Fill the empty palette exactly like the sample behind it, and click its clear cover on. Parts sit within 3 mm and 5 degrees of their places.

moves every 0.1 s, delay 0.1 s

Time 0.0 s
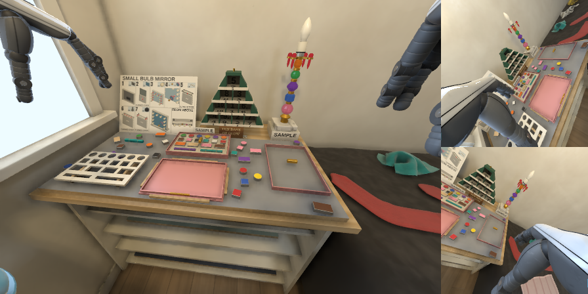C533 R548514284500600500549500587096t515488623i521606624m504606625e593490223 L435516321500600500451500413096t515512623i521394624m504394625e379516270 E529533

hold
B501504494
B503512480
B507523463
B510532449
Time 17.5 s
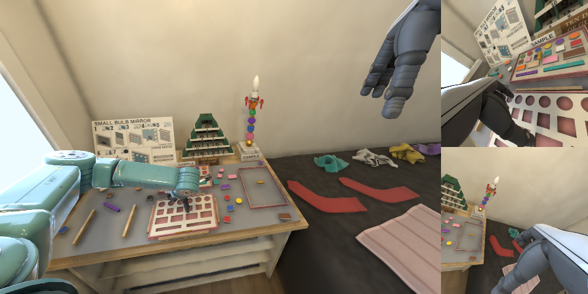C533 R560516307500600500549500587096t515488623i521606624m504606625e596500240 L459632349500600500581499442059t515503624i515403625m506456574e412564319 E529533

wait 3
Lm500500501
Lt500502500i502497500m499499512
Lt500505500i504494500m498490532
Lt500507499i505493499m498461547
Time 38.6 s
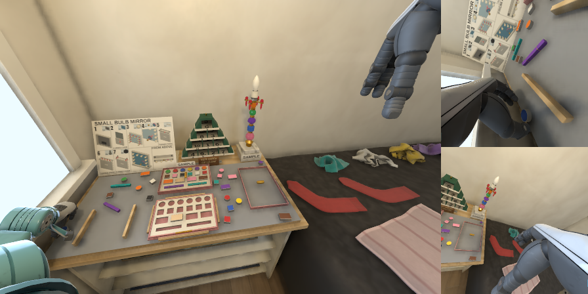C533 R560516307500600500549500587096t515488623i521606624m504606625e596500240 L359637328454589495515502401052t515487625i521420625m504419626e397597236 E529533

L491516500t500495500i500505500m500506500
L496508500t500496500i500505500m500506500
Lt500496500i500505500m500506500
L500502499500500499500t499496500i500505500m500506500
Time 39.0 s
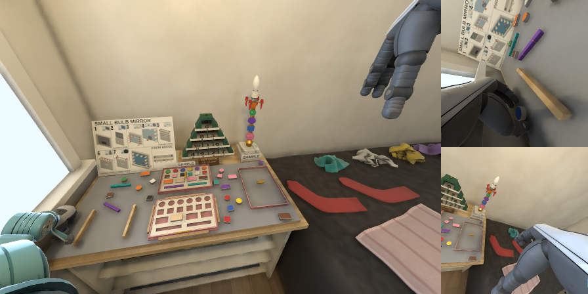C533 R560516307500600500549500587096t515488623i521606624m504606625e596500240 L357642329454589495515502401041t516482625i521425625m504426626e398598237 E529533

Lt499496500i500506500m500506500
Lt500495500i500506500m500506500
Lt500495500i500506500m500506500
Lt500495500i500507500m500506500
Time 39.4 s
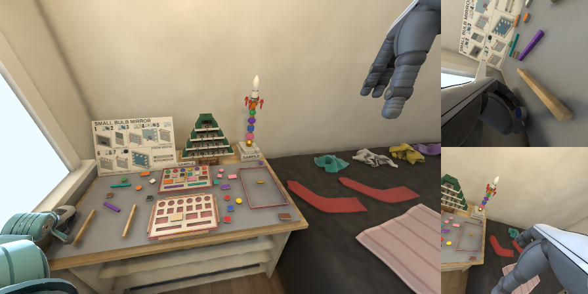C533 R560516307500600500549500587096t515488623i521606624m504606625e596500240 L356642329455589496515503401030t515477625i521430626m504434626e398598237 E529533

Lt500495500i501507500m500506500
L500500499t500499499i501508499m500504499
L504494499i500508499m500501499
L509486500t500497499i500503499m500503499
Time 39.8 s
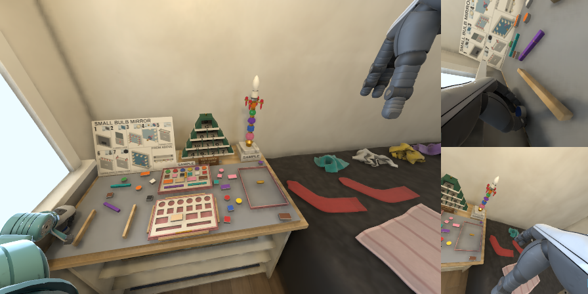C533 R560516307500600500549500587096t515488623i521606624m504606625e596500240 L356642329455589496515503401022t515474625i521436626m504439626e397597237 E529533

L514481501t501490498i500503499m500503499
L519481501t501485497i500505498m500505498
L530487501t501487497
L543495501t501490498i499508498m500502499
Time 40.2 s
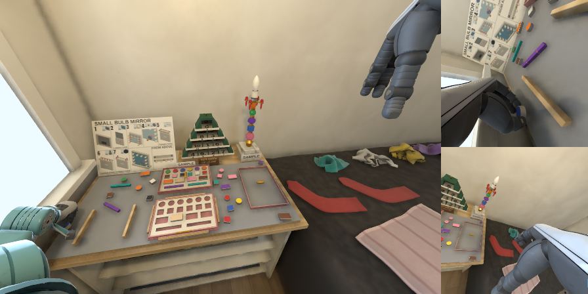C533 R560516307500600500549500587096t515488623i521606624m504606625e596500240 L362635329455589495515502401018t515472624i522436626m504441625e397597236 E529533

L554504500
L559511500t501490498i499509498m501503499
L554514500t502488497i499510497
L543513500t502487497m501504499
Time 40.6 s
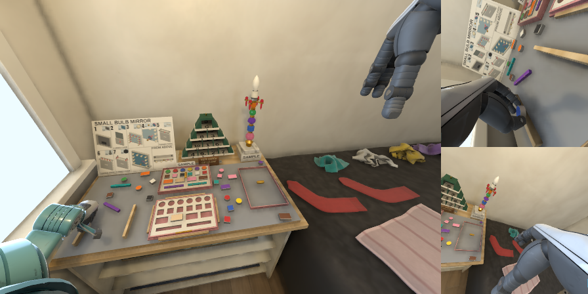C533 R560516307500600499549500587096t515488623i521606624m504606625e596500240 L383636329455589495515502401018t515472624i521436626m504441625e405604236 E529533

L527510500t502486496i499511496m500504498
L513507500
L503507499t502488497i499509497
L498507499t502490498i499507498m500503499
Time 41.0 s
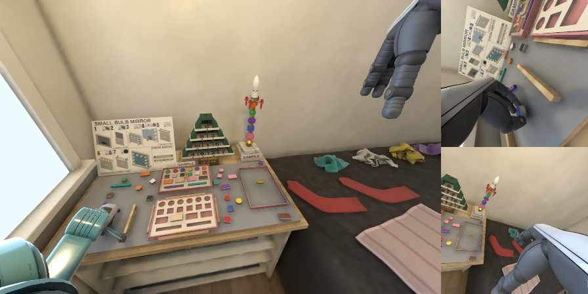C533 R560516307500600500549500587096t515488623i521606624m504606625e596500240 L396640329455589495515502401018t515472624i521437626m504441625e412608236 E529533

L497505499
Li500508498
Lt501487497i500509497
Lt501486496i500510497
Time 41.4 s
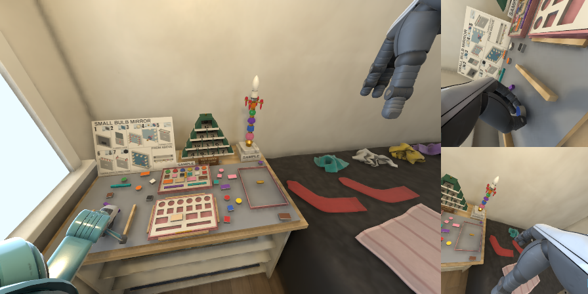C533 R560516307500600500549500587096t515488623i521606624m504606625e596500240 L396641329455589496515503401018t516473624i521437626m504442625e412608236 E529533

Lt501485496
hold
hold
L500500500m501503499
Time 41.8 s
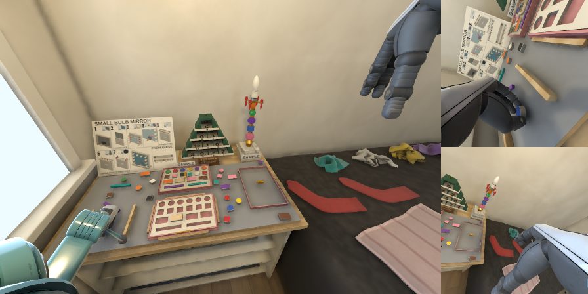C533 R560516307500600500549500587096t515488623i521606624m504606625e596500240 L396641329455589496515502401018t515472624i522437626m504442625e412608236 E529533

hold
hold
hold
L500500500
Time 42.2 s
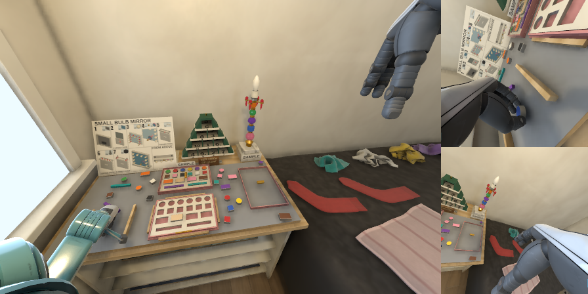C533 R560516307500600500549500587096t515488623i521606624m504606625e596500240 L396641329455589495515502401018t515472624i522437626m504442625e412608236 E529533

hold
hold
hold
L499502500t502490498i499507498m500503499
L498503500t501497500i500502500m500501500
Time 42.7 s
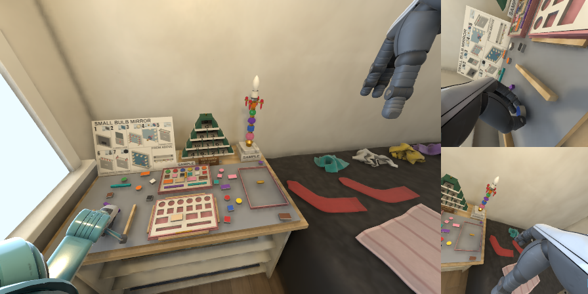C533 R560516307500600500549500587096t515488623i521606624m504606625e596500240 L396641329455589495515502401018t515472624i522437626m504441625e412608236 E529533

Lt500501500i500499500m500499500
Lt500501500i500498500m500498500
Lt500502499m500497500
L499501499t500502500i500497500m500496501
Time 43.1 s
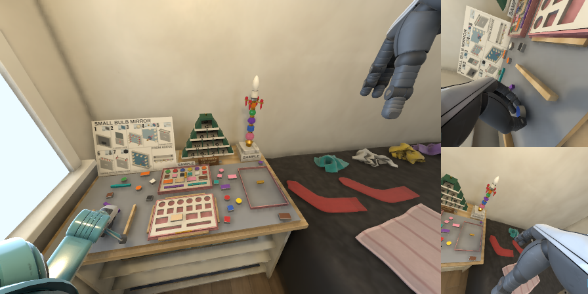C533 R560516307500600500549500587096t515488623i521606624m504606625e596500240 L396641329455589495515502401021t515474625i522435626m504441625e412608236 E529533

L503496499t500506500i500493500m500490501
L506490500t500510500i500489499m500483500
L506489501m500484500
L504492501t500504500i499494500m500491500
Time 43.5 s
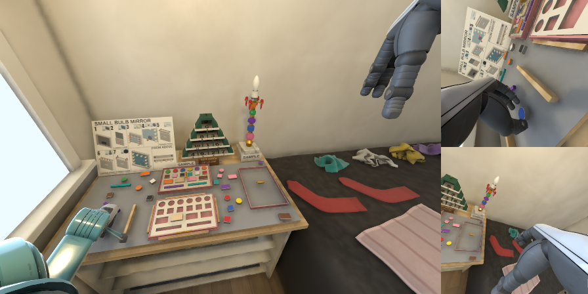C533 R560516307500600500549500587096t515488623i521606624m504606625e596500240 L397638329455589495515502401042t515483624i522425625m504425625e412608237 E529533

L502494501500501499500
L501495500500503497500
L499496499499508491500
L496497499498513486500
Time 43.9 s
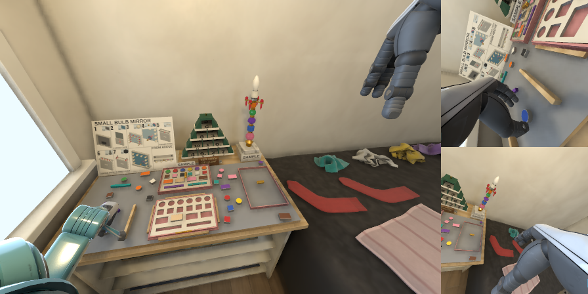C533 R560516307500600500549500587096t515488623i521606624m504606625e596500240 L398637329458591496511501401046t515483624i521423626m504423625e411608237 E529533

L493499499498518481500
L491500498499520477500
L491500499499519478500
L493500500499515482500
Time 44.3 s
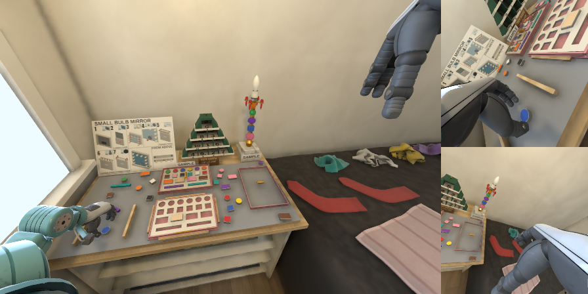C533 R560516307500600500549500587096t515488623i521606624m504606625e596500240 L396637328485599501485499401045t515483624i521423626m504423625e400598233 E529533

L496500500500510488500
L499500500500505493500
L500500500500502497500
hold
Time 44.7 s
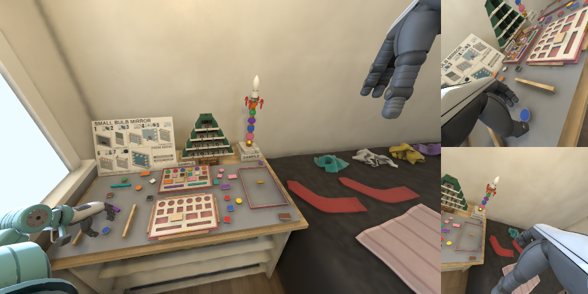C533 R560516307500600500549500587096t515488623i521606624m504606625e596500240 L395637328500600502473502404045t515483624i521423626m504423625e394593234 E529533

hold
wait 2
L502503498
L503505497
L502506498
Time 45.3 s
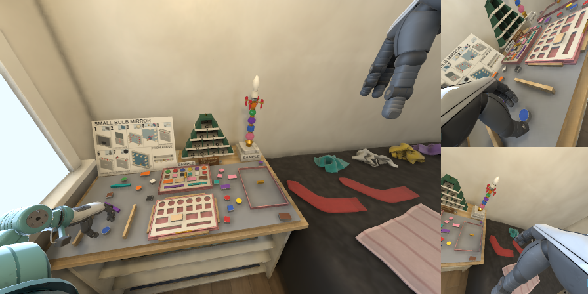C533 R560516307500600500549500587096t515488623i521606624m504606625e596500240 L396637328501600502473502404045t515483624i521423626m504423625e394593234 E529533

L501507499
L500509500
L500509500
L500507500
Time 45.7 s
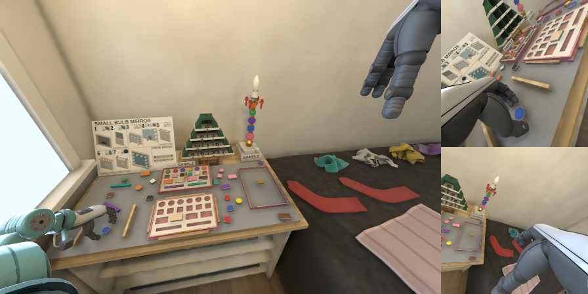C533 R560516307500600500549500587096t515488623i521606624m504606625e596500240 L396641328501600502473502404045t515483624i521423626m504423625e395594233 E529533

L500504500
hold
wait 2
Lt501494500i500506500m500505500
hold
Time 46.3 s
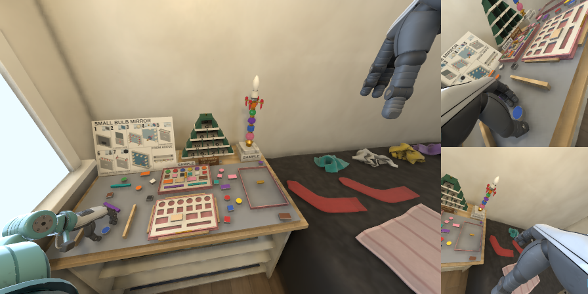C533 R560516307500600500549500587096t515488623i521606624m504606625e596500240 L396642328501600502473502404045t515483624i521423626m504423625e396594234 E529533

Li500506500m500505500
Lt500496500i500506500m500505500
Lt500496500i500506500m500505500
Lt500496500i500506500m500505500
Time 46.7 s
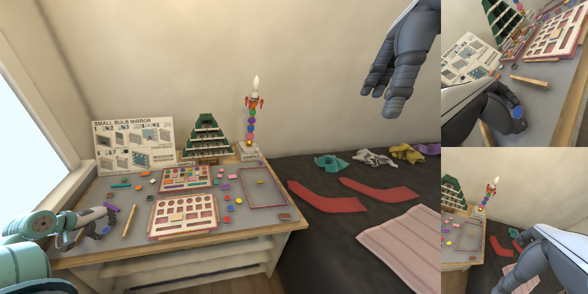C533 R560516307500600500549500587096t515488623i521606624m504606625e596500240 L396642328501600502473502404033t515478624i521430626m504429625e396594234 E529533

Lt500496500i500506500m500505500
Lt500496500i500506500m500505500
Lt500495500i500507500m500505500
Lt499500500i500501500m500505500
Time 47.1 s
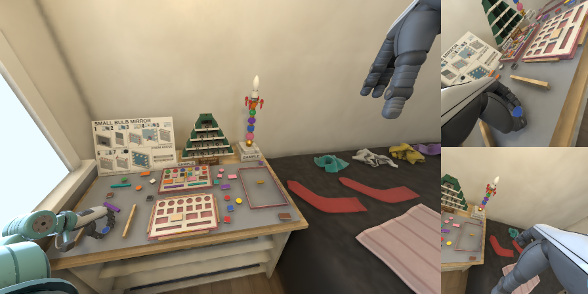C533 R560516307500600500549500587096t515488623i521606624m504606625e596500240 L396642328501600502473502404023t515474625i521436626m504435626e396594234 E529533

Li500501499m500503500
Lt500493498i500506498m500501499
Lt501487497i500509497m500502498
Lt501487497
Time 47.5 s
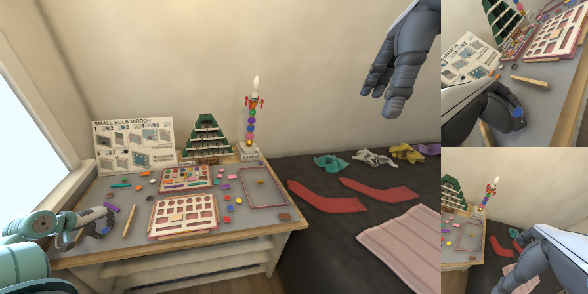C533 R560516307500600500549500587096t515488623i521606624m504606625e596500240 L396642328501600502473502404021t515474625i522439626m504437625e396594234 E529533

Li499508498
hold
Lm500503499
Lt502488497i499509497
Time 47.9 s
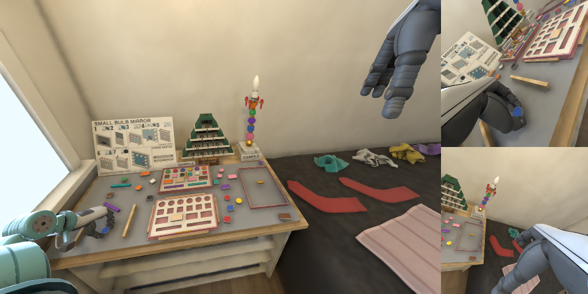C533 R560516307500600500549500587096t515488623i521606624m504606625e596500240 L396642328501600502473502404020t515473624i521439626m504437625e396594234 E529533

hold
hold
Lt502487497
hold
L500495500
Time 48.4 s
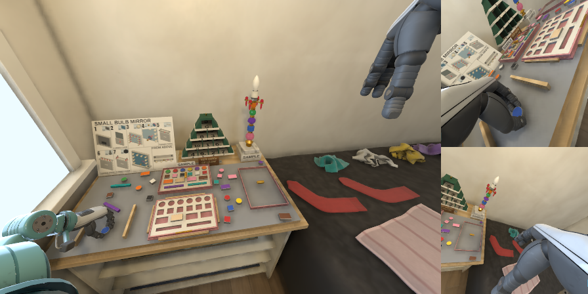C533 R560516307500600500549500587096t515488623i521606624m504606625e596500240 L396642328501600502473502404020t515473624i521439626m504437625e396594234 E529533

L500488500t502486497i500510497
L502483501
L505481503m500504499
L515484507i499510497
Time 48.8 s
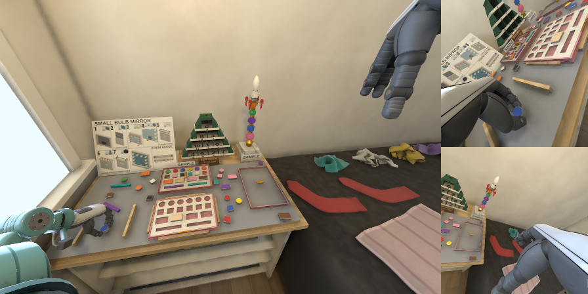C533 R560516307500600500549500587096t515488623i521606624m504606625e596500240 L397637328501600502473502404020t515473625i522439626m504437625e394593234 E529533

L529488514499501501500t502486496
L544492522498502501500t502485496
L556495528497503502500i499511496
L563498531497503502500e505514550
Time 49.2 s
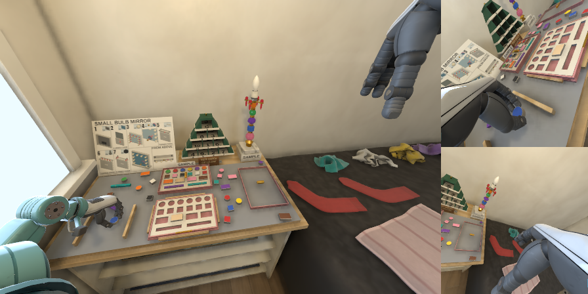C533 R560516307500600500549500587096t515488623i521606624m504606625e596500240 L408632333500600500471500404019t515473625i522439626m504437625e393594240 E529533

L565501532497503502500
L565504532497503501500
L565506532498502501500
L560508529498502501500
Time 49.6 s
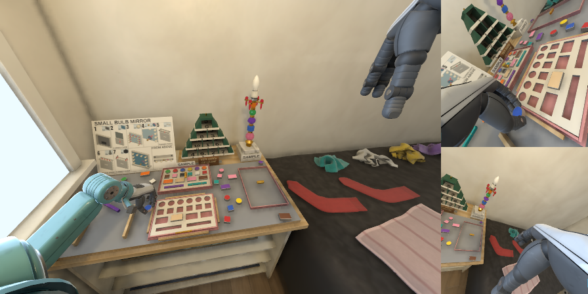C533 R560516306500600500549500587096t515488623i521606624m504606625e596500240 L435633346496600495467494406019t515473625i522439626m504437625e397599263 E529533

L551508525498502501500
L537507518499502501500
L522504510
L510502504500501499500
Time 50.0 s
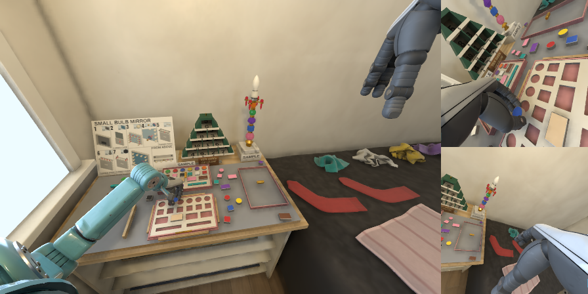C533 R560516306500600500549500587096t515488623i521606624m504606625e596500240 L457636357493600493465491407019t515473625i522439626m504437625e409603283 E529533

hold
hold
hold
L500500500
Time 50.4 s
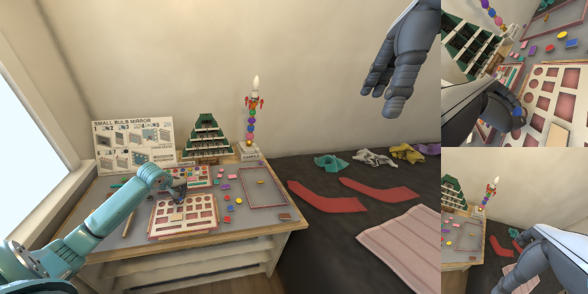C533 R560516307500600500549500587096t515488623i521606624m504606625e596500240 L458636358494600493464491407019t515473625i522439626m504437625e410603283 E529533

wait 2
L501504500
L501506501
L501506501
L501504501
